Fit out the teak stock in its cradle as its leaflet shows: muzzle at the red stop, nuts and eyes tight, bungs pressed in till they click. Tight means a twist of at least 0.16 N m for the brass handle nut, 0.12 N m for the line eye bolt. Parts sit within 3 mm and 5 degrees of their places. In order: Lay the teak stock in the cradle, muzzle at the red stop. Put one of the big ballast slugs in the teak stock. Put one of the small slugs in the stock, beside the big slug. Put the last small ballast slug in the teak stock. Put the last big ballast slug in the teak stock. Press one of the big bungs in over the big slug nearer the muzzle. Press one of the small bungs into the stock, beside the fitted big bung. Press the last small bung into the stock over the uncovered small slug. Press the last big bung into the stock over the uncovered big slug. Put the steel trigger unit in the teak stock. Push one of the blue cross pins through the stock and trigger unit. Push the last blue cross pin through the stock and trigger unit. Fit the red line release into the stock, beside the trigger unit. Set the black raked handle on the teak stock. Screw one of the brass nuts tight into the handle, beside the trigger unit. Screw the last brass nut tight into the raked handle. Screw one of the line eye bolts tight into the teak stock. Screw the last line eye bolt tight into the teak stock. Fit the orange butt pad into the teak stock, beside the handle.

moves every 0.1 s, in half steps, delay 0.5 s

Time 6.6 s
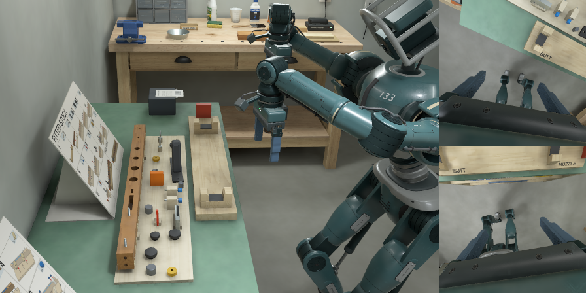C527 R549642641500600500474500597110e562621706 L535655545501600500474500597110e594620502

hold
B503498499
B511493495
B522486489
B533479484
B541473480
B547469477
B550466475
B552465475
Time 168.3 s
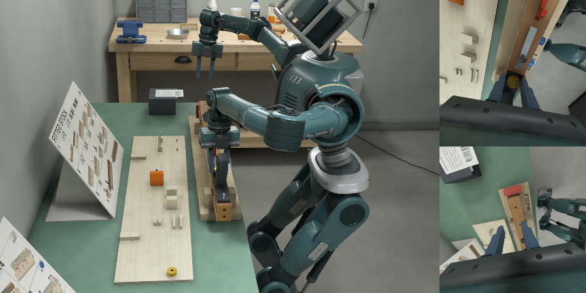C527 R491663702492599490599508507035e544631759 L505687571502599489598500519031e541623511

L498500500500500500493
L498500500500500500504
hold
hold
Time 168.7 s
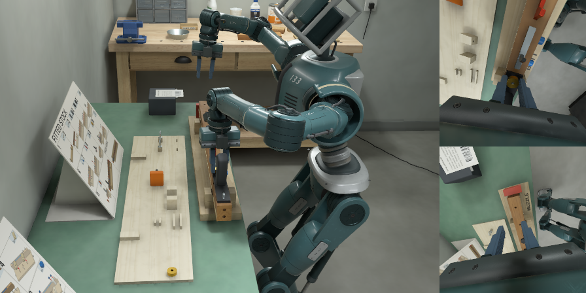C527 R491663702492599490599508507035e544631759 L506687571502599489598500519023e541623511

hold
L498500500500546494500
L498500500501592490500
L498500500501606488500
L498500500501608488500
L498500498501608488500e500502500
L500500498501608488500
L500500500501608488500
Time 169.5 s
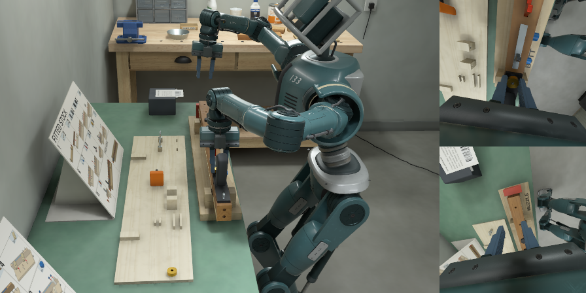C527 R491663702492599490599508507035e544631759 L506687571502599489599496485023e540624511

L498500500501608486500
L498500500499610488500e498502500
L498500498501610488500
L498500498501608488500
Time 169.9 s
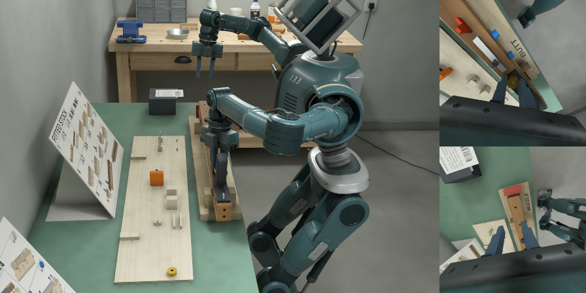C527 R491663702492599490599508507035e544631759 L505687571501599489564491424023e540625511

L498500498501608488500e498502502
L498500498501608490500
L498500498501608490500
L498500498501608488500
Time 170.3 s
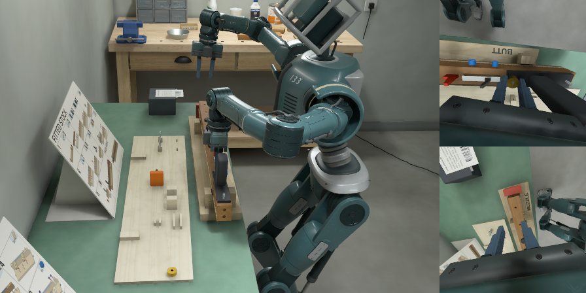C527 R491663702492599490599508507035e544631759 L506687571502599489476490403023e540627511

L498500498499608488504e496500504
L498500498501610488500
L498500498501610488500
L500500498501608488500e500502500
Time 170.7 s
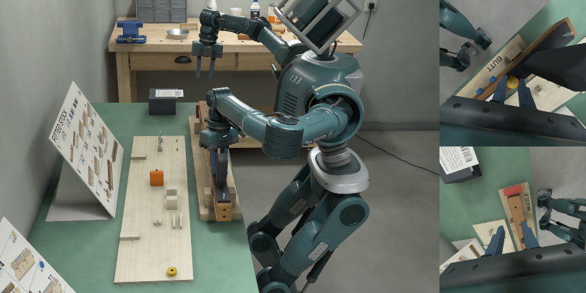C527 R491663702492599490599508507035e544631759 L506687571502599489418496443023e540628511

L500500498501608488500
L500500498499608486500
L500500498499608486500e496500504
L500500498499608488500
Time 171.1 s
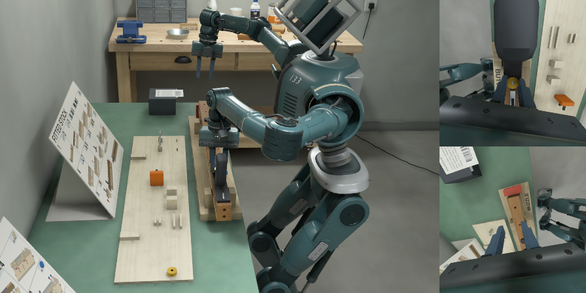C527 R491663702492599490599508507035e544631759 L505687571501599489405505531023e540630510

L498500498499610488500
L498500498499610488500
L498500498499608488500e498502500
L498500498501608488500
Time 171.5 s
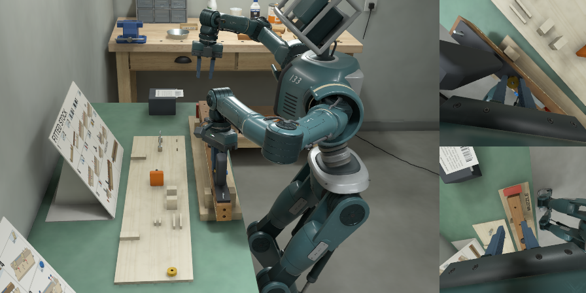C527 R491663702492599490599508507035e544631759 L506687571502599490459510591023e540630510

L498500500501602490514
L498500500500564494509
hold
L500500500
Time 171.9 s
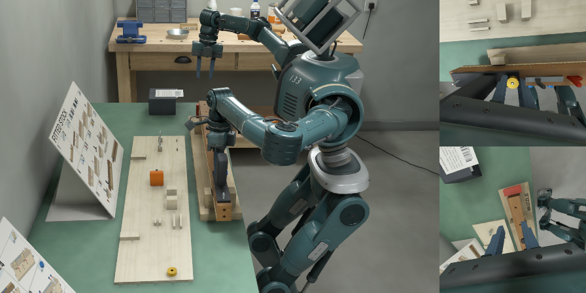C527 R491663702492599490599508507035e544631759 L506687571502599489530510595023e540631510

L500500500498492502500e500492500
L500500500498454506500
L500500500499414510500
L500500500499396512500e500494502
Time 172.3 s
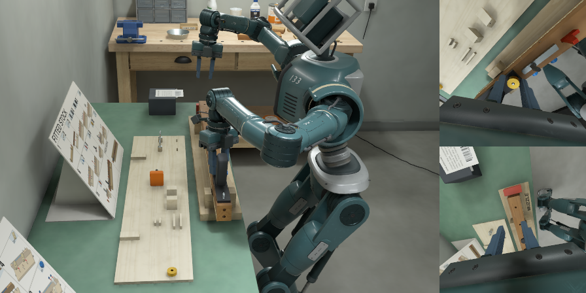C527 R491663702492599490599508507035e544631759 L505687571502599489578505562032e540632510

L500500500499392512500
L500500500499392512500
L500500500499392512500
L500500500499390512500e502494498
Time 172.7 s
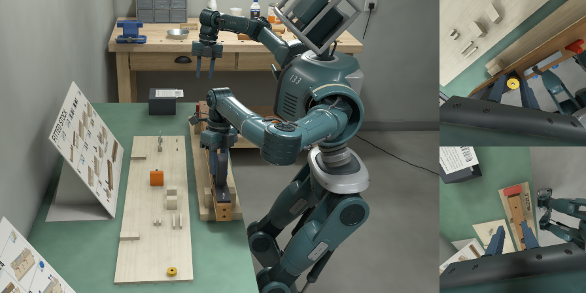C527 R491663702492599490599508507035e544631759 L505687571502599488553509584032e540631510

L500500500499390512500
L500500500499392512500
L500500500499392512500e502492500
L500500500499392514500
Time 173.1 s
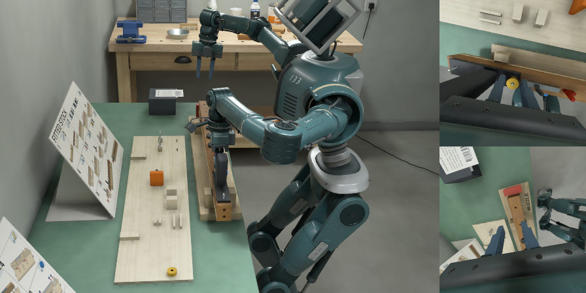C527 R491663702493599490599508507035e544631759 L505687571502599488474512596032e539631510

L500500500499392512500
L500500500499392512500
L500500500499392512500e502490500
L502500500499392512500
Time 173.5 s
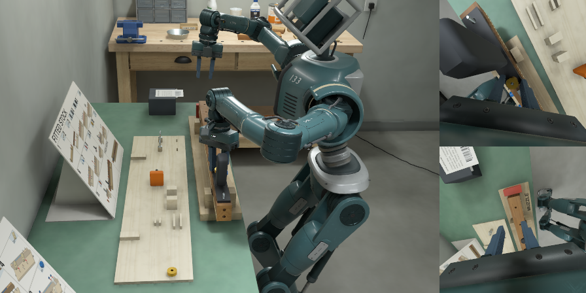C527 R491663702492599490599508507035e544631759 L505687570502599489411507545032e540629511

L500498500499392512500
L500500500499392512500
L500500500497392512500e500492502
L500500500497392512500
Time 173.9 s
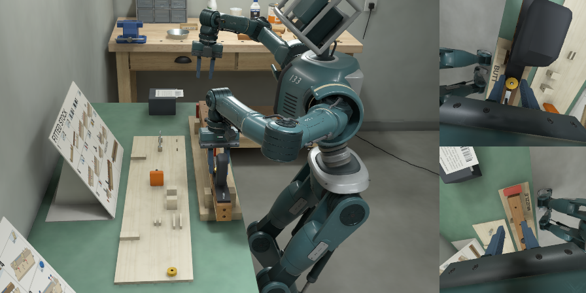C527 R491663702492599490599508507035e544631759 L505688570502599489406498465032e540628511

L500498500499392512500
L500500500499392512500
L500502500499390512500e502490500
L500500500497390512500
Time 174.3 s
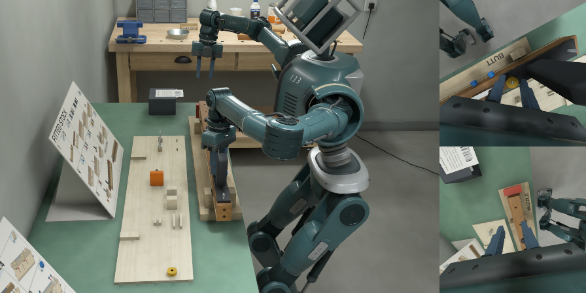C527 R491663702493599490599508507035e544631759 L505688570502599489462490408032e540627511

L500498500497392512500
L500500500499392512500
L500500500499392512500
L500500500499392512500e502490502
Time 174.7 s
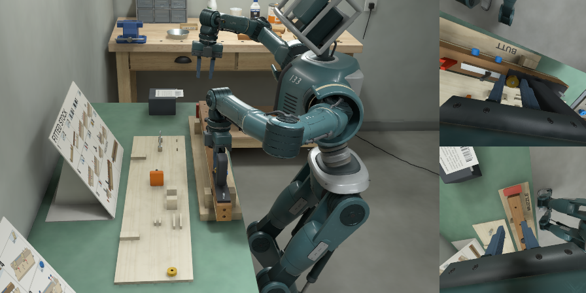C527 R491663702492599490599508507035e544631759 L505688570502599489543489410032e540626511

L500500500499400512500
L500500500499438508500
L500500500500478502500
hold
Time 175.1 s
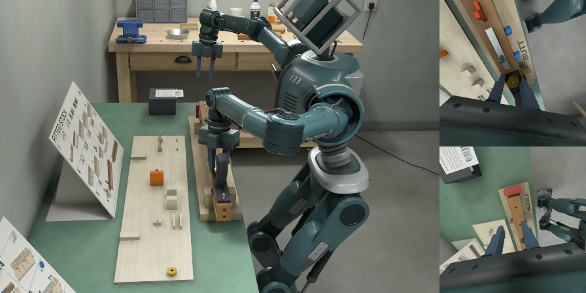C527 R491663702492599490599508507035e544631759 L505687571502599489595495471032e540625511

L500500500500500500493
hold
L500500500500500500493
hold
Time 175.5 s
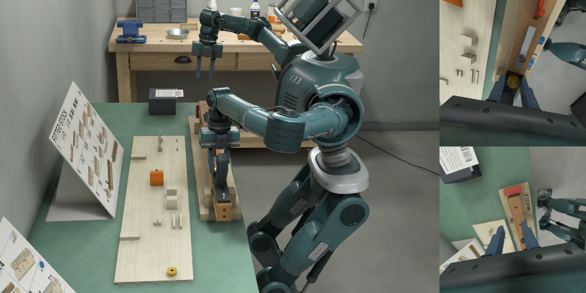C527 R491663702492599490599508507035e544631759 L505687571501599489598501518032e541624511

L498500500500500500493
hold
L498500500500500500493
L498500500500500500504
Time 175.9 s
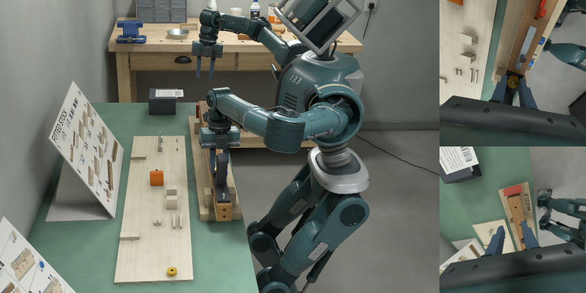C527 R491663702492599490599508507035e544631759 L506687571502599489598500519024e541624511

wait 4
L498500500500546496500
L498500500501592490500
L498500500501608488500e498500502
L498500500501608488500
L498500498501608488500
L500500498501608486500
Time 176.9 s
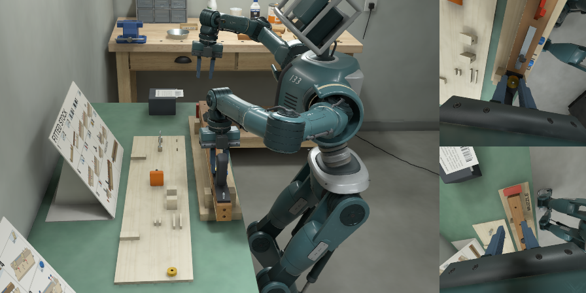C527 R491663702492599490599508507035e544631759 L506687571502599489599500514023e541624511

L500500498499608486500
L498500500499610488500e498498500
L498500500501610488500
L498500498501608488500
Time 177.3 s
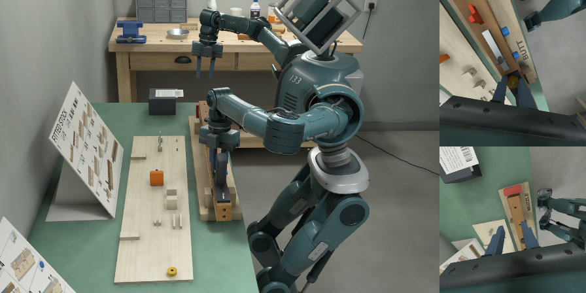C527 R491663702492599490599508507035e544631759 L505687571501599489572492431023e541626511

L498500498501608488500
L498500498501608490500e500502500
L498500498501608490500
L498500498501608488500
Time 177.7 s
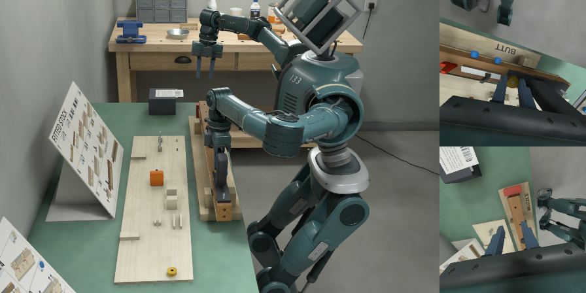C527 R491663702492599490599508507035e544631759 L506687571502599489497489401023e540627511

L498500498501608488500
L498500498501610488500e500500500
L498500498501610488500
L498500498501608488500
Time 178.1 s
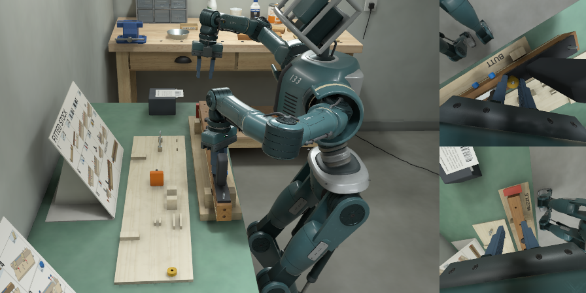C527 R491663702492599490599508507035e544631759 L506687571502599489424494435023e540628511

L500500498501608488500
L500500498499608488500e498500502
L500500498499608488500
L498500498499608486500
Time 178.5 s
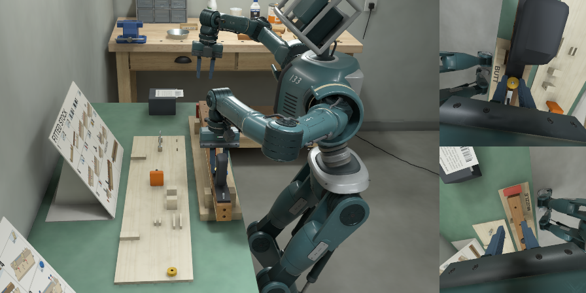C527 R491663702492599490599508507035e544631759 L505688571502599489401503512023e540629510

L500502498499610486500e496498504
L498500498499610488500
L498500498501608488500
L498500498501608488500
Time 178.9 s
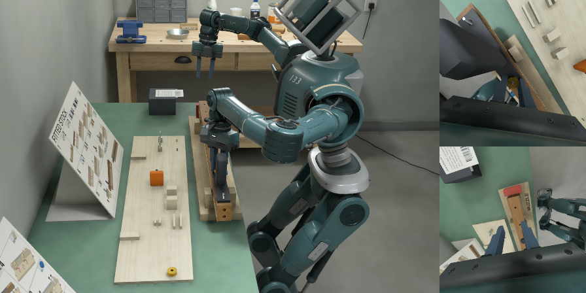C527 R491663702492599490599508507035e544631759 L505687571501599489441509580023e540630510

L498500498499608490500
L498500498499602490514e498496502
L498500498500564494509
L498500500500522498500
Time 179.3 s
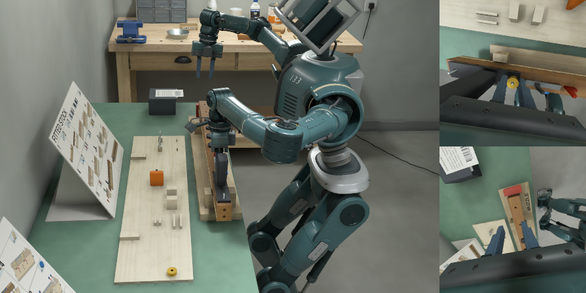C527 R491663702492599490599508507035e544631759 L506688571502599490520510597023e540631510

hold
L500500500498492500500
L500500500500454506500
L500500500499412510500
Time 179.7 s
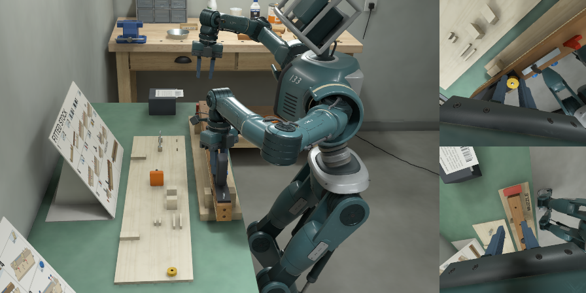C527 R491663702492599490599508507035e544631759 L505688570502599489577505563032e540631510

L500500500499394512500
L500500500499392512500e500494502
L500500500499390512500
L500500500499390512500
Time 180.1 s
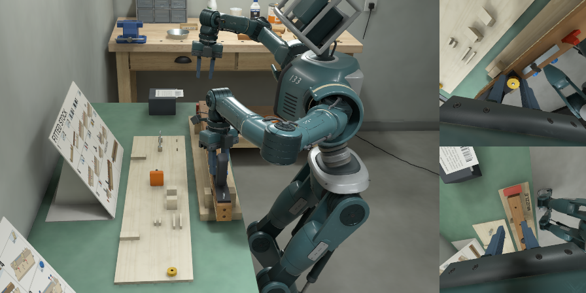C527 R491663702492599490599508507035e544631759 L505688571502599489568507573032e540631510

L500500500499390512500e500494502
L500500500499390512500
L500500500499392512500
L500500500499392512500
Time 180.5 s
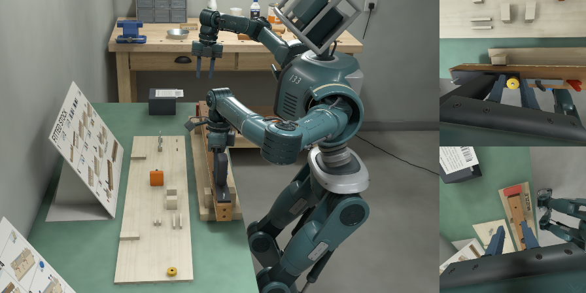C527 R491663702492599490599508507035e544631759 L505688571502599489504511599032e540631510

L500500500499390512500e500492504
L500500500499390512500
L500500500499390512500
L500500500499390512500
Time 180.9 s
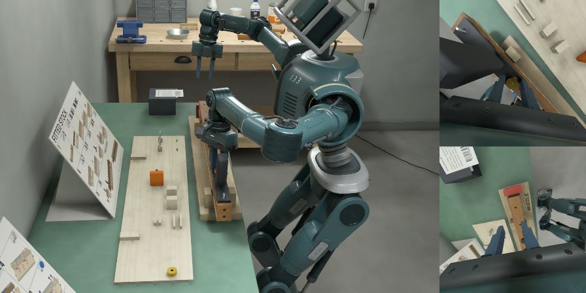C527 R491663702492599490599508507035e544631759 L505688571502599489428509569032e540630510

L500500500497392512500e500492500
L500500500497392512500
L500500500499390512500
L500500500499390512500e502492500
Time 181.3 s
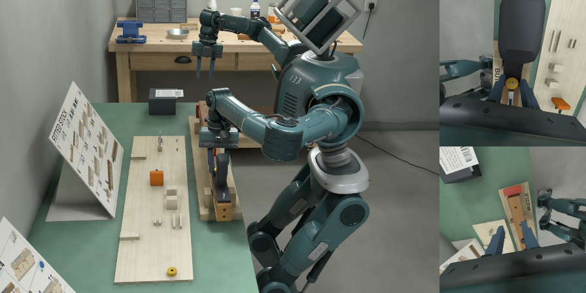C527 R491663702493599490599508507035e544631759 L505688571502599489400501493032e540629510

L500500500499390512500
L500500500497392514500
L500500500497392512500
L500500500499390512500e500490504
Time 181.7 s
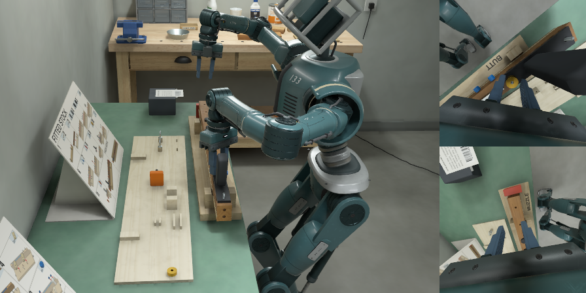C527 R491663702492599490599508507035e544631759 L505688571502599489446492416032e540628511

L500500500499390512500
L500500500499398512500
L500500500499436508500
hold
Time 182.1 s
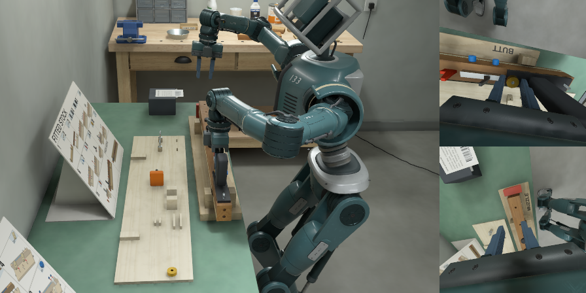C527 R491663702492599490599508507035e544631759 L505688571502599488526488404032e540627511

hold
L500500500500500500493
hold
L500500500500500500493
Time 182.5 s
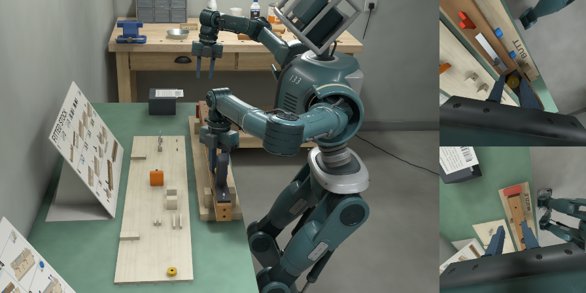C527 R491663702493599490599508507035e544631759 L505688571502599489580492441032e540626511

L500500500500500500493
hold
L500500500500500500493
L500500500500500500504
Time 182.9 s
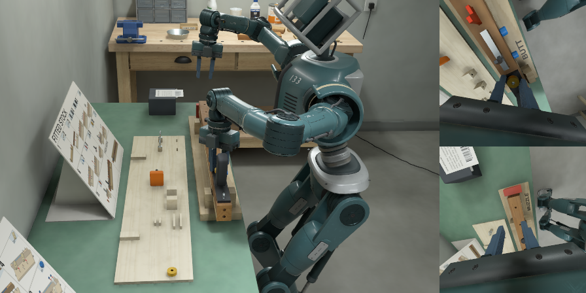C527 R491663702492599490599508507035e544631759 L505688570502599489583492444025e541626511

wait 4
L500500500500542494500
L500500500501586490500e498498504
L500500500501600488500
L500500500501600488500
L500500500501600488500
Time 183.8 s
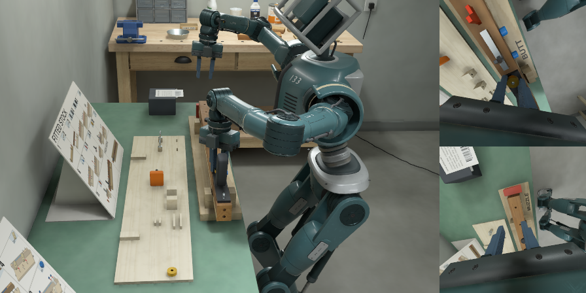C527 R491663702492599490599508507035e544631759 L505688570502599489583493444024e541626511

L500500500499600488500
L500500498499600490500e498500502
L500500498501600490500
L500500498501600488504
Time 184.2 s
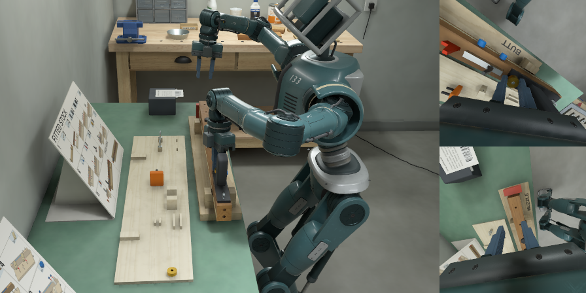C527 R491663702492599490599508507035e544631759 L505688571502599489527489404023e540626511

L500500498501600488500
L500500498501600490500e502500498
L500500498501600490500
L498500496499600488500
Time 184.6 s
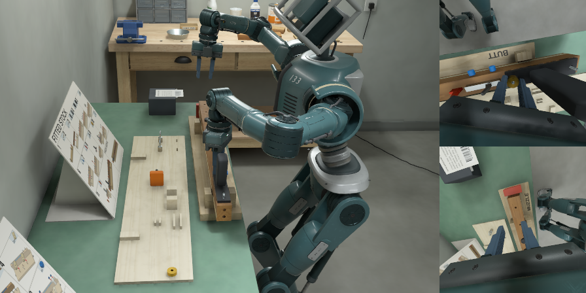C527 R491663702492599490599508507035e544631759 L505688571501599489453491412023e540627511

L498500496499600488500
L498500496501600488500e500502500
L498500496501600488500
L498500498501600488500
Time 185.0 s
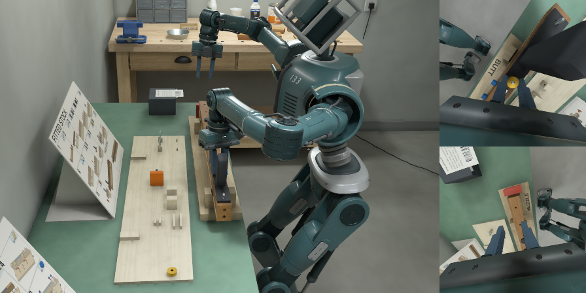C527 R491663702492599490599508507035e544631759 L506688571501599489405498469023e540628510

L500502498499600488500
L500502498499600488500e498498502
L498502498499594490500
L496500498500558494500
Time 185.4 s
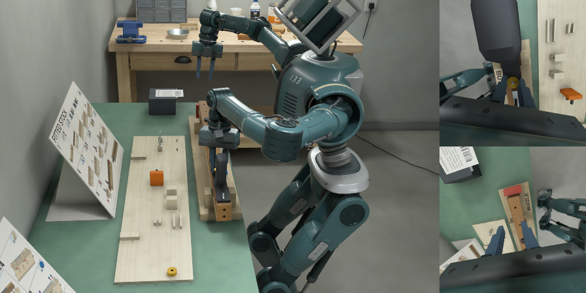C527 R491663702492599490599508507035e544631759 L505688571502599489406505535023e540629510

L498500498500520498500
L498500498498504500500
hold
hold
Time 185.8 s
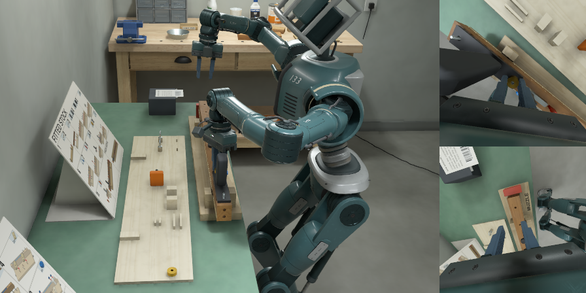C527 R491663702492599490599508507035e544631759 L506688571502599489463511592023e540630510

hold
hold
L498500500498518498500
L498500500498534496500
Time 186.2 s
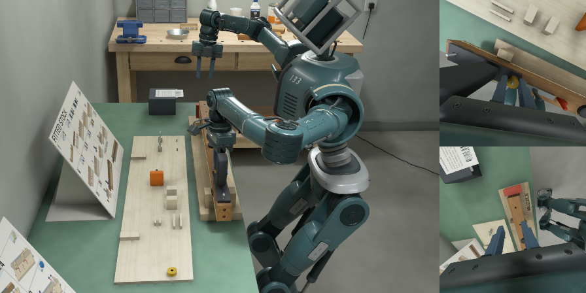C527 R491663702492599490599508507035e544631759 L506688571502599489472511595023e540630510

L498500500500526498500
L498500500500512500500
hold
hold
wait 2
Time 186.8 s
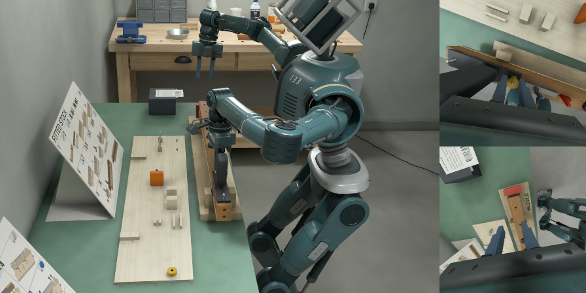C527 R491663702492599490599508507035e544631759 L506688571502599489484511598024e540631510

hold
L500500500500528496500
L500500500501558492500
L500500498499570492504e498498502
L500500498499564494500
L500500498498540496500
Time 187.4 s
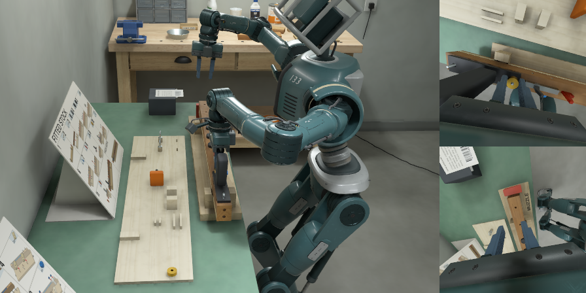C527 R491663702492599490599508507035e544631759 L505688571502599489489511599024e540631510

hold
hold
hold
L500500498500500500504
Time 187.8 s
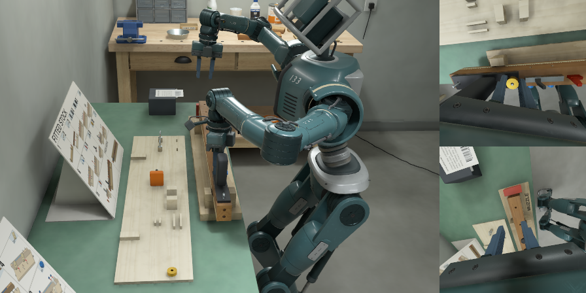C527 R491663702492599490599508507035e544631759 L505688571502599489534510593024e540631510

hold
hold
hold
hold
L500500498498516498500
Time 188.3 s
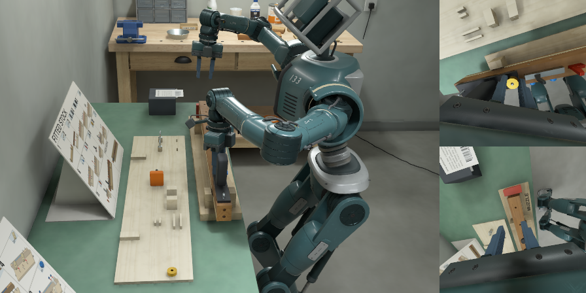C527 R491663702492599490599508507035e544631759 L505688571502599489541509591023e540631510

L500500498498534496500
L500500498500526498500
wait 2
L500500498498500500500
hold
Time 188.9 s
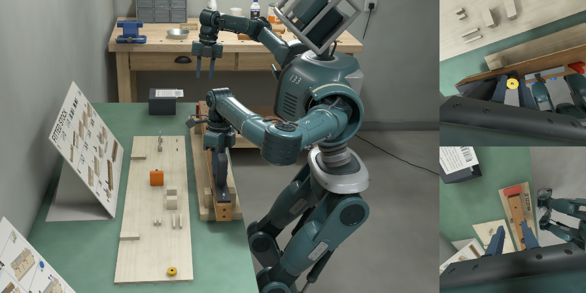C527 R491663702492599490599508507035e544631759 L505688571502599489549508587023e540632510

hold
hold
L500500498498500500514
L500500498498500500511
hold
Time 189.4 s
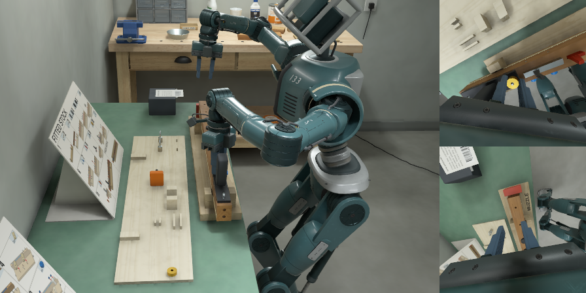C527 R491663702492599490599508507035e544631759 L505688571502599490556508583023e540632510

hold
hold
hold
hold
L500486500
